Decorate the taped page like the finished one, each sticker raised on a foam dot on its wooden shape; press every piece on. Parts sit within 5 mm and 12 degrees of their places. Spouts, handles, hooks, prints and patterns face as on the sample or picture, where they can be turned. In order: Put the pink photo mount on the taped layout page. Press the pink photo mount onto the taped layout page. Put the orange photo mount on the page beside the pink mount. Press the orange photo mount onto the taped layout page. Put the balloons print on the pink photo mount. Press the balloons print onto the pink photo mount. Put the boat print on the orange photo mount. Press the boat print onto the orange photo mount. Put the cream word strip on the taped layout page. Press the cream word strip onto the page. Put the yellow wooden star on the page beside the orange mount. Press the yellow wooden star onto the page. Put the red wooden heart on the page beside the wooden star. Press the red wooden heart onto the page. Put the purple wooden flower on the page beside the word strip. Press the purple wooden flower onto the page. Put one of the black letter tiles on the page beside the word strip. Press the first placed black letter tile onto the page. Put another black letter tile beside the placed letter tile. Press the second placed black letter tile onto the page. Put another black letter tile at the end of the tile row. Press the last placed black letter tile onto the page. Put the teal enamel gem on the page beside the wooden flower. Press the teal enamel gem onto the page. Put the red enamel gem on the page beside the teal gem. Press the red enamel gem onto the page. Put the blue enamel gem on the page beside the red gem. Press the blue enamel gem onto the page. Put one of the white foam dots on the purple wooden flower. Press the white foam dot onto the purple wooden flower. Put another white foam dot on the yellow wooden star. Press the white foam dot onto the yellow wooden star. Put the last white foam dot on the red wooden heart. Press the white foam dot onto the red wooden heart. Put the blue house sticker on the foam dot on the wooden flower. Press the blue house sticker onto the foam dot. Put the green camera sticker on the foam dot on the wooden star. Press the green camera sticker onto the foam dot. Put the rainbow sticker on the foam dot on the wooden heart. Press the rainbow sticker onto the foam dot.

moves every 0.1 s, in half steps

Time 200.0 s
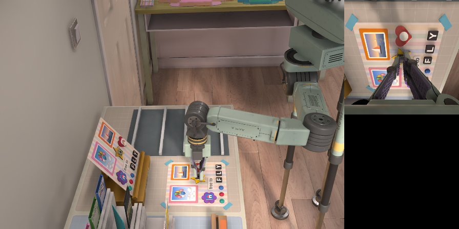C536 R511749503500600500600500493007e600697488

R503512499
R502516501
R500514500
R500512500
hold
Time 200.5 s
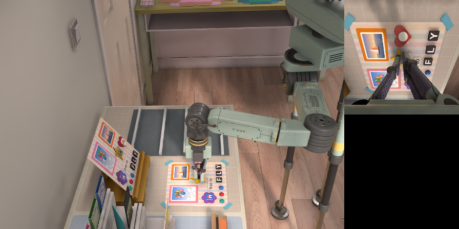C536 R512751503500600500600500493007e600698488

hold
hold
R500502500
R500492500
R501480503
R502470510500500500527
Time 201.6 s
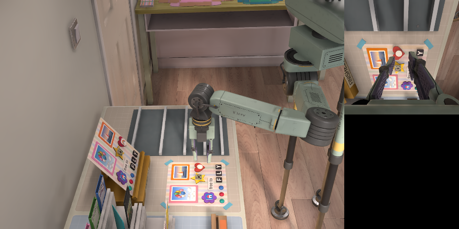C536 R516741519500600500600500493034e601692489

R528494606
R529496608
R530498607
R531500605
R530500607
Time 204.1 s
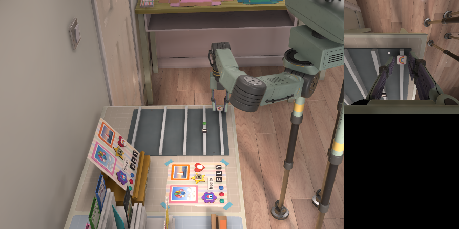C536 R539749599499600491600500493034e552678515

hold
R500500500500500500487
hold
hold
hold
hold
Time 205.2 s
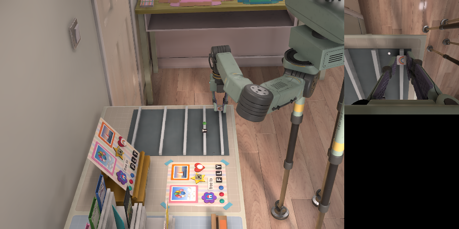C536 R539749599500600504600500494023e557685508

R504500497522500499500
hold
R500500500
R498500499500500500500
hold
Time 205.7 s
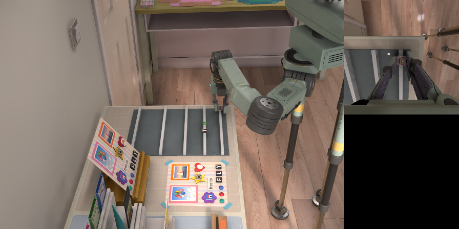C536 R539749598500599514600500494021e563690502

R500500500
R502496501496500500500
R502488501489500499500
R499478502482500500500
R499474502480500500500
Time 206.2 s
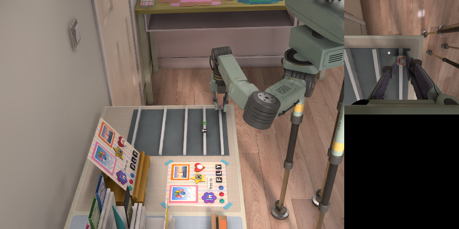C536 R540747598500600507600500494021e560685506

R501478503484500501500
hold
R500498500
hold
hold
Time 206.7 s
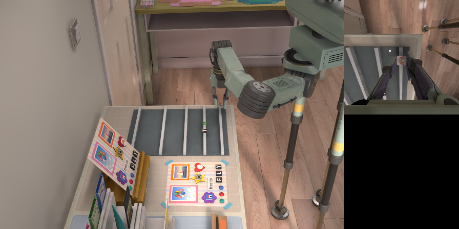C536 R540744599500600500600500494022e557680510

hold
R495492487
R489486471
R484486449
R479490431
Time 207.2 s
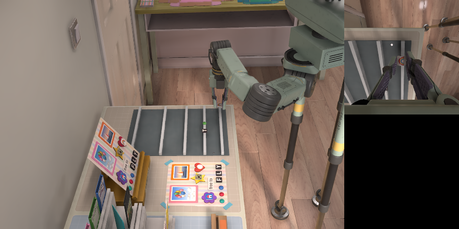C536 R538742593500600500600500494021e562681505

R473492412
R470494404
R469496397
R469498397
R469500397
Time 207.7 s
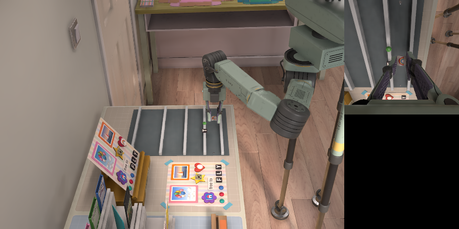C536 R530740567500600501600500494021e582689494

R467500396
R467500396
R467502396
R468504394
R468504399
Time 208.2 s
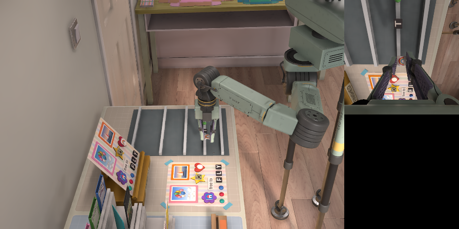C536 R521741540500600501600500494021e594695489

R468508403e523494498
R472514414e520478500
R477524427e511488501
R482530448
R489532471
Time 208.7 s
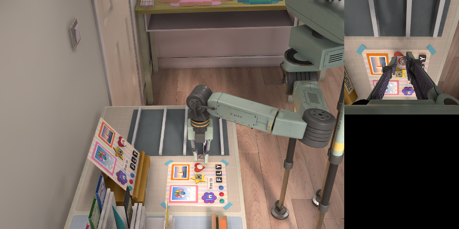C536 R514745518500600501600500494021e599694488

R495528487
R497522496
R498516499
R500510500
R500508500
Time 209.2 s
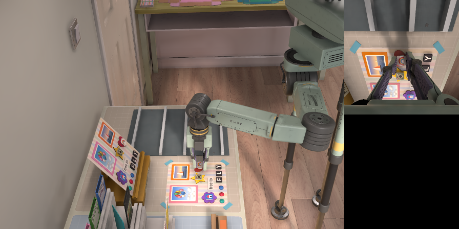C536 R513751517500600500600500494021e599697488

hold
hold
hold
R502500501500500500507
hold
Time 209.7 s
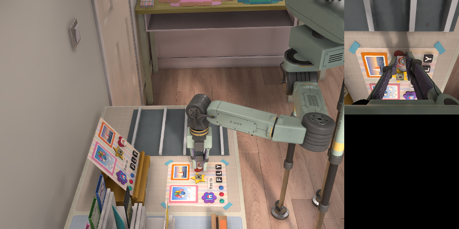C536 R513751517500600500600500494023e599697488

R500500500
hold
R500496500
R500486500
R500484500500500500480
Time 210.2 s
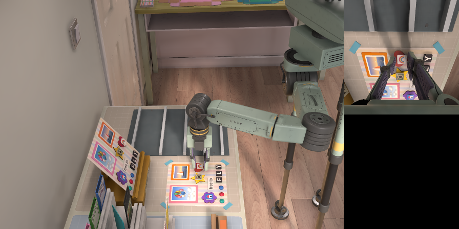C536 R513750517500600500600500494029e599696488

hold
hold
hold
hold
hold
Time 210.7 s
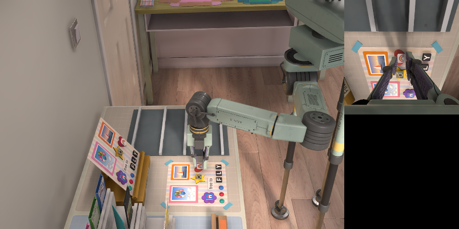C536 R513749517500600500600500494013e599696488

hold
hold
R500502500
R503506499
R504512500
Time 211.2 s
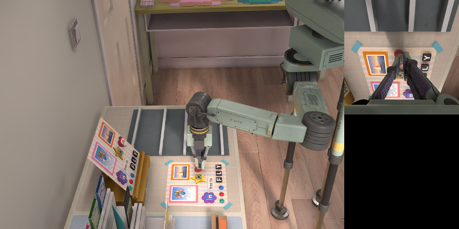C536 R513750517500600500600500494007e599696488

R502516501
R500514500
R500512500
hold
hold
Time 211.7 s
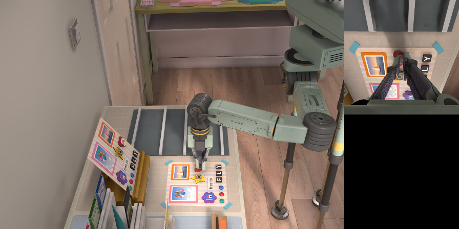C536 R514751517499600500600501494007e599697488

R500502500
R500492500
R503482499
R506470496500500500540
R511458490500500500540
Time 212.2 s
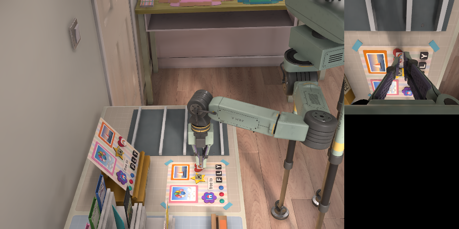C536 R515746516500600500600500494012e600695488

R517446483500500500540
R524430476500500500540
R530420474501500498540e533448509
R533418471501500498540e537432515
R533420471500500500540e537442515
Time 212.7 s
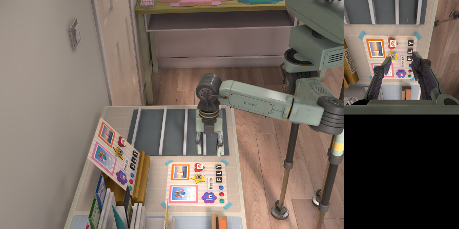C536 R522727509500600500600500494054e608683490

R529432476500500500540
R525444481500500500540
R518458484500500500540
R512470488501500498540
R506486492499500497535
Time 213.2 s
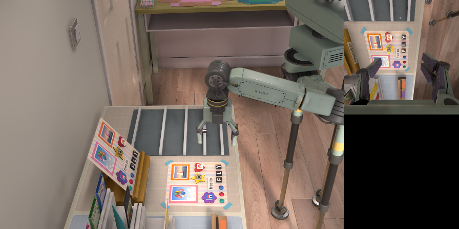C536 R527714505500600501600500494099e613677492

hold
hold
hold
hold
hold
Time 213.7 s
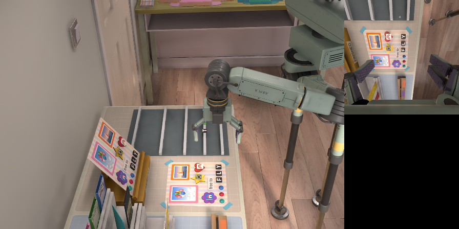C536 R527714505500600500600500494120e613677492

hold
hold
hold
hold
hold
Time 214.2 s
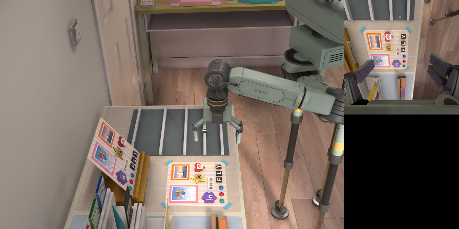C536 R527714505500600500600500494120e613677492

done
